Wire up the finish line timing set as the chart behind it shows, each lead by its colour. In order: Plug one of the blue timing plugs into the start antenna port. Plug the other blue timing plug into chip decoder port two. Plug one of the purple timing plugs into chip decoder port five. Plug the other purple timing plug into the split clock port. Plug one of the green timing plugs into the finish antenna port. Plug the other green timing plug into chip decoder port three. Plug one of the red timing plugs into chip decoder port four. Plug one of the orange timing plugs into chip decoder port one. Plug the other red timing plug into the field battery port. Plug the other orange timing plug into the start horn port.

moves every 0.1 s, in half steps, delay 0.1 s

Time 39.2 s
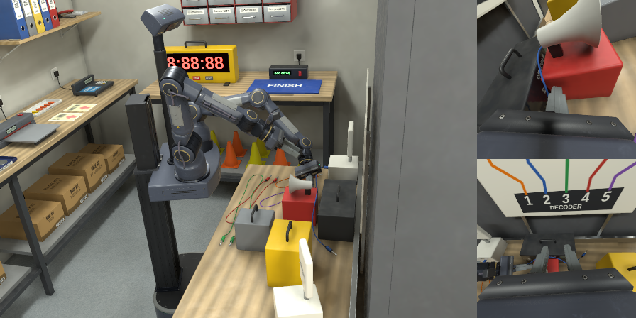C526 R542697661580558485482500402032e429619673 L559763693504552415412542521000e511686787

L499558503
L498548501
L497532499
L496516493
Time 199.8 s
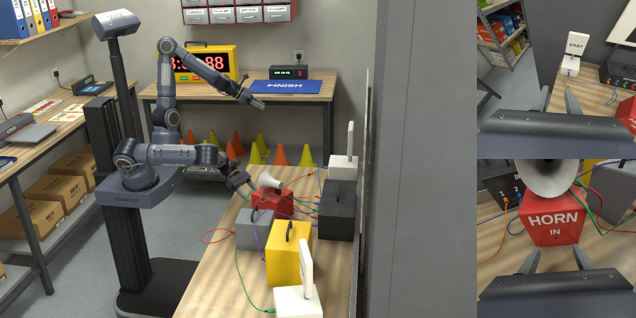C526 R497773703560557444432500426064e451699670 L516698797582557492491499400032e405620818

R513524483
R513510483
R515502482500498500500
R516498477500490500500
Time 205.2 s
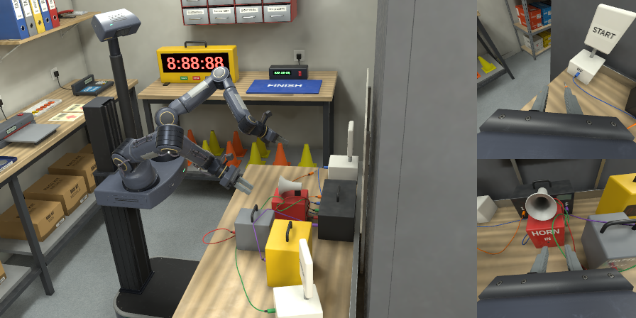C526 R491742675578557476472500404032e418657636 L541739772574557536544500410032e469667813

R463430420500508500500 L544576452501474497500
R462428418500508500500 L545578458501476497500
R462430418500508500500 L543580463501478497500
R461430416500508500500 L540576477501484497500
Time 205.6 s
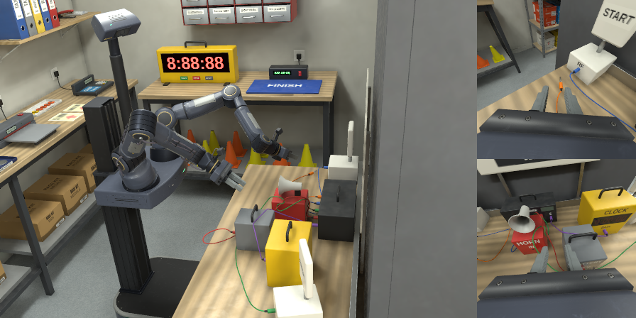C526 R484727658577557472466500406032e396640635 L550756762567556549559500419032e478685793

R462430418500506500500 L532564488499490498500
R462428418500506500500 L524548502499494498500
R463430420500506500500 L516532507
R464430417500506500500 L508518507
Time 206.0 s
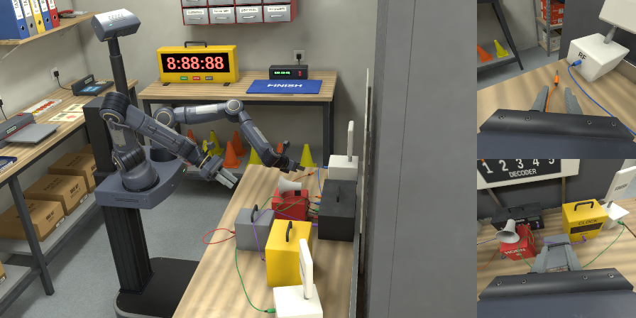C526 R476713640576558469462500407032e374627646 L556768761564555553564500423032e480696786

R463432420500506500500
R466440429500506500500
R471448438
R479462456500504500500
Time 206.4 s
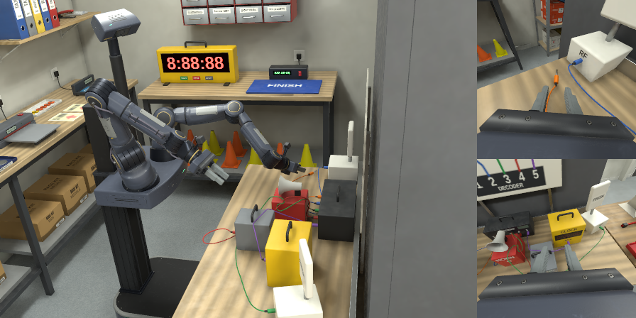C526 R469700625574558466459500409032e364620659 L556768761565555553564499423032e480697786

R485472470
R492484486
hold
R498498501
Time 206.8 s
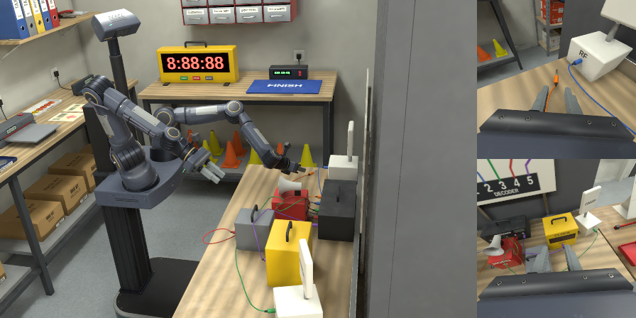C526 R467697621574558465458500409032e362619662 L556768761565555553563499423032e480697786

hold
hold
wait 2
L499498503
hold
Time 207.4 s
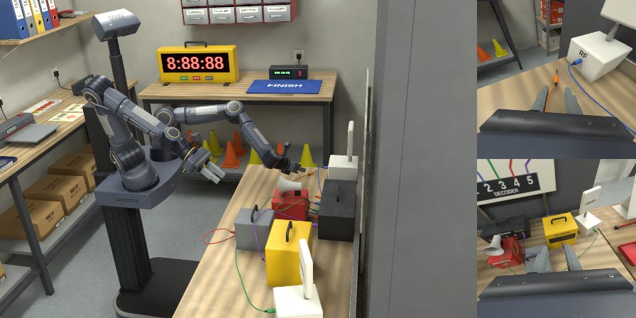C526 R467697621574558465458500409032e362619662 L556768761565555553563499423032e480696786

hold
hold
L511500512
L528504525
L543514538501500502500
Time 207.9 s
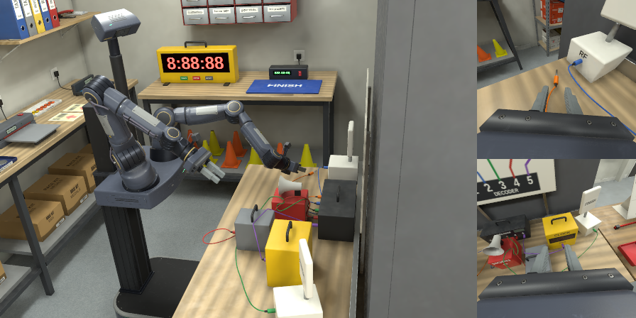C526 R467697621574558465458500409032e362619662 L558769763565555553564499423032e480697787

L550524543
L544534539500502500500
L534542531
L517540518
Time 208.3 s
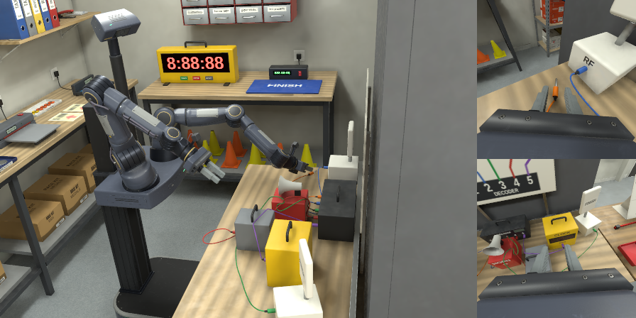C526 R467697621574558465458500409032e362619662 L568775771564556553563500423032e479705786

L506530506
L498516501
L498504501
hold
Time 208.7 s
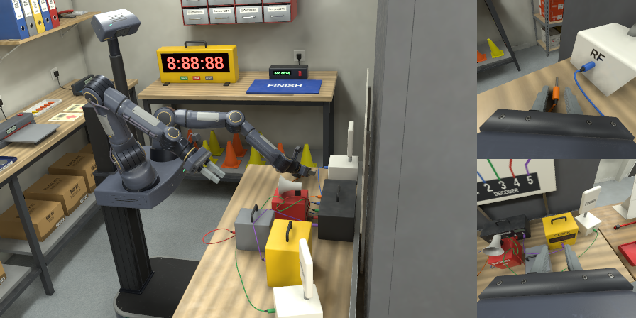C526 R467697621574558465458500409032e362619662 L569780772565555552563500422032e479709784

L498498501500500500468
hold
hold
hold
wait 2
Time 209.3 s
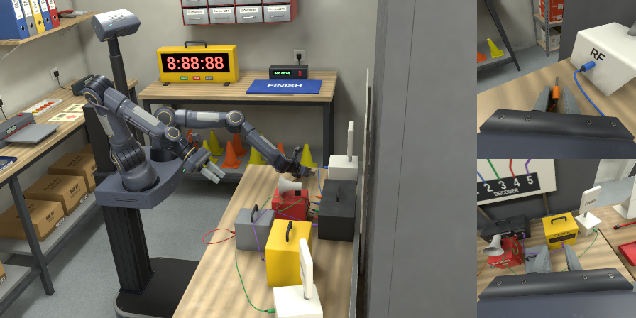C526 R467697621574558465458500409032e362619662 L570780772565555552563500422014e479709784

hold
hold
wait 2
L498480501
L497460499
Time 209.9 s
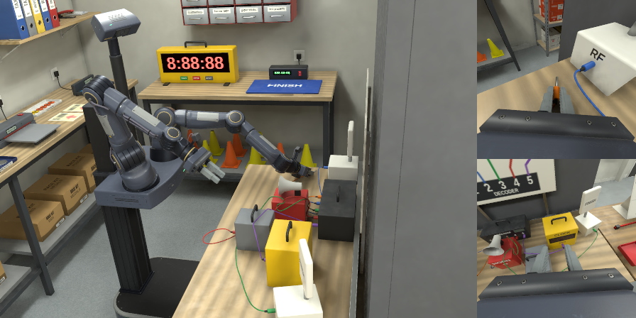C526 R467697621574558465458500409032e362619662 L570779772565555552563500422013e479708785

L494444497500502500500
L488444491500504500500
L474452476500508500500
L460468459500512500500
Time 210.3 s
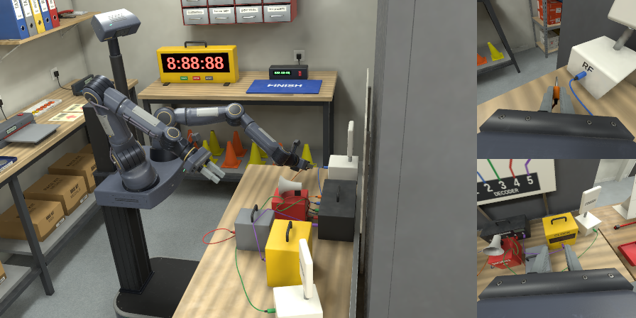C526 R467697621574558465458500409032e362619662 L567768769566555550560500420013e480698789

L444480440500518500500e498470513
L433490428500524500500
L424496421500526500500
L422496418500526500500
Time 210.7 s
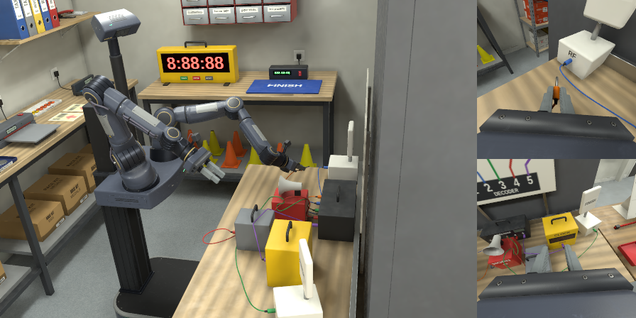C526 R467697621574558465458500409032e362619662 L554766755574555539547500411013e479692791

L421496416500526500500
L422494418500526500500
L421496416500526500500
L421496416500526500500
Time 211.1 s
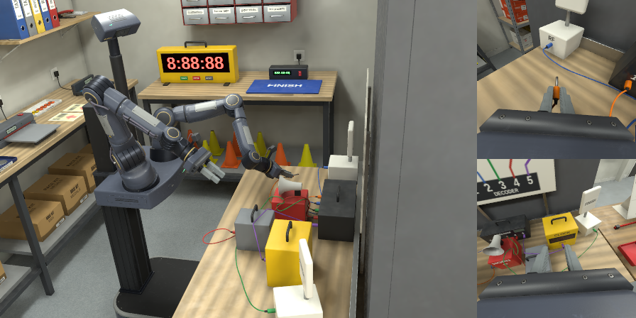C526 R467697621574558465458500409032e362619662 L537765737580555524529500404013e479688786

L422496418501526502500
L421496416501528502500
L421496416500528500500
L422496418498526501500
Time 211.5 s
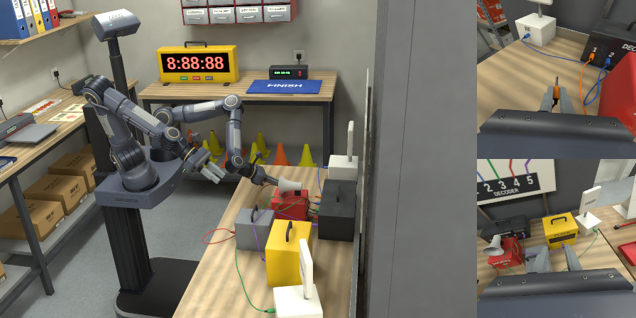C526 R467697621574558465458500409032e362619662 L521764719583555508509501400013e478687778

L420494417498526501500
L417494416500526500500
L423496420500526500500
L429498421500526500500
